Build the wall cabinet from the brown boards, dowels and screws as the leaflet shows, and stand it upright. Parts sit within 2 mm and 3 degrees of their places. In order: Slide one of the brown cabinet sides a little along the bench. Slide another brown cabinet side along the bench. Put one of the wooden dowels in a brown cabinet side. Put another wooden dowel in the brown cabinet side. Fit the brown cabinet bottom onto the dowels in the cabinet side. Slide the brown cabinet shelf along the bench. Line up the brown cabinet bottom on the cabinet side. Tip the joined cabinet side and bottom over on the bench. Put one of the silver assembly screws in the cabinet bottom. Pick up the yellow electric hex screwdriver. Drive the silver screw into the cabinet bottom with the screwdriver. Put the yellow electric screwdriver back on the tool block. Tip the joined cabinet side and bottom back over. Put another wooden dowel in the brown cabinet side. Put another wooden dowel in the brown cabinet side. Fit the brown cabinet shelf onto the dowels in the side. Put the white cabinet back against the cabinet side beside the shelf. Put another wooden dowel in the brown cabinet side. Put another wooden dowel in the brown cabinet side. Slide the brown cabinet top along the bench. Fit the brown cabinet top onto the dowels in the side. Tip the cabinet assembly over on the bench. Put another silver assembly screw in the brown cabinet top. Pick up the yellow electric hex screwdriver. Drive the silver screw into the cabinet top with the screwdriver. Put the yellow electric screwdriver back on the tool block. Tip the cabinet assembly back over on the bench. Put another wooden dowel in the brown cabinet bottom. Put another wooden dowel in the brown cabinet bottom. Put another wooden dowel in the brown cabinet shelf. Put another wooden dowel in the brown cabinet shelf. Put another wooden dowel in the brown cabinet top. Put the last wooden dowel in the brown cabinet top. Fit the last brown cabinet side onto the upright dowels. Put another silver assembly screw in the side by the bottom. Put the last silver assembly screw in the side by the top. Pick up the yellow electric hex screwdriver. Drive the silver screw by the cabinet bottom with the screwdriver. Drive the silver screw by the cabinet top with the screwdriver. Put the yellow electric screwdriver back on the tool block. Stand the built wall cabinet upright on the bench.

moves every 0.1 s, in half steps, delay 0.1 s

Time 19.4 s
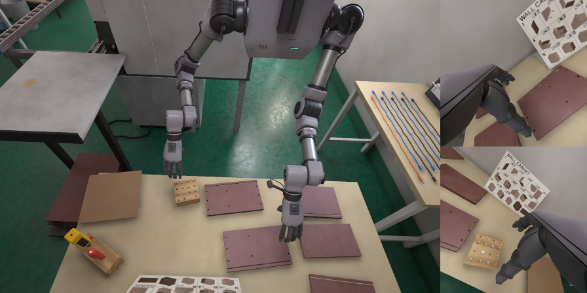C553 R462714388500600500498500400096t515488623i526605624m505606625r484606622l460602603e464657493 L569716323501600500502500600096t515512623i526395624m505394625r484394622l460398603e599658424

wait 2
L504500498499496502500
L508502496496492502500
L512504495493488502500
L518504491490482502500
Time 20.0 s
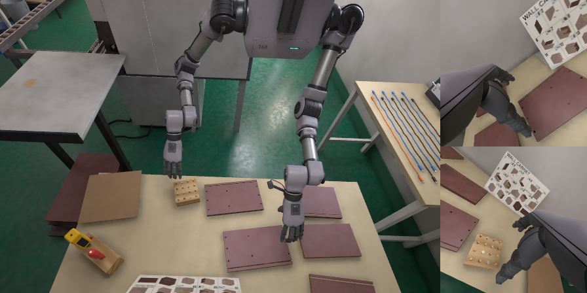C553 R462714388500600500498500400096t515488623i526605624m505606625r484606622l460602603e464657493 L570716322500600497496503600096t515512623i526395624m505394625r484394622l460398603e599659425

L523504491488478505500
L529504490484476507500
L533504489479472509500
L536502486477470512500
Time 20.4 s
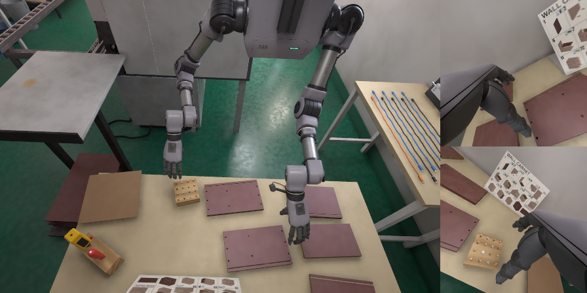C553 R462714388500600500498500400096t515488623i526605624m505606625r484606622l460602603e464657493 L576717320496599485478514597096t515512623i526395624m505394625r484394622l460398603e601661428

L538500485473470514500
L543496486469468516500
L540492489469470518500
L539486491464472522500
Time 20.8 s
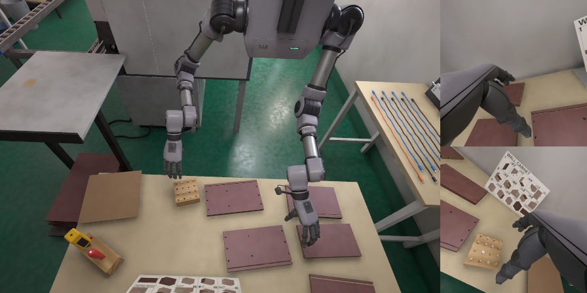C553 R462714388500600500498500400096t515488623i526605624m505606625r484606622l460602603e464657493 L584716316490592463454529584096t515512623i526395624m505394625r484394622l460398603e603663432

L540476489456478521500
L538456485448490512500
L530432480443506499500
L511422483445520491500
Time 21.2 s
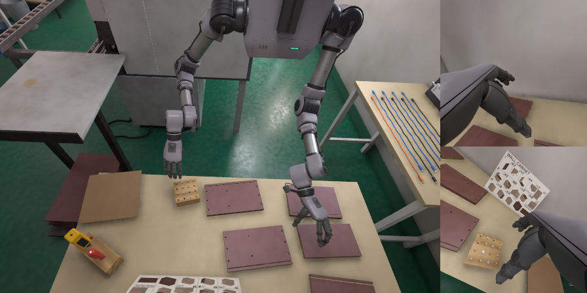C553 R462714388500600500498500400096t515488623i526605624m505606625r484606622l460602603e464657493 L592706311485572432446552566096t515512623i526395624m505394625r484394622l460398603e605666439

L494426495452530486500
L482438509460536485500
L473450519470542483500e501508527
L468466528481546482500e502508525
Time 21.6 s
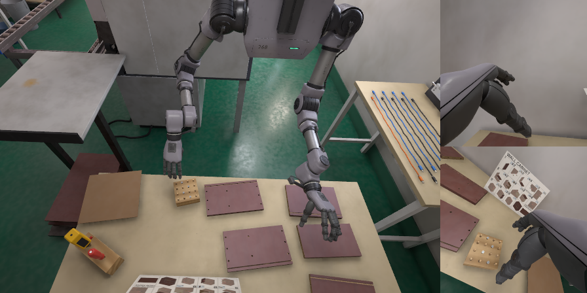C553 R462714388500600500498500400096t515488623i526605624m505606625r484606622l460602603e464657493 L588692312472552419469575559096t515512623i526395624m505394625r484394622l460398603e606668444

L468484538491546482500
L473502545503544481500
L483518548514540480500
L492528550522534480500
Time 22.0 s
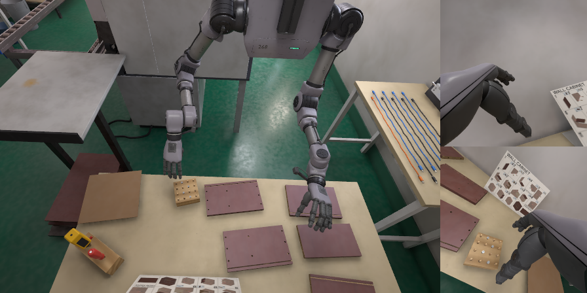C553 R462714388500600500498500400096t515488623i526605624m505606625r484606622l460602603e464657493 L582692322455557432500577564096t515512623i526395624m505394625r484394622l460398603e607670449

L502538551526528478500
L512542552531522479500
L521540549532514480500
L527538546532508477500
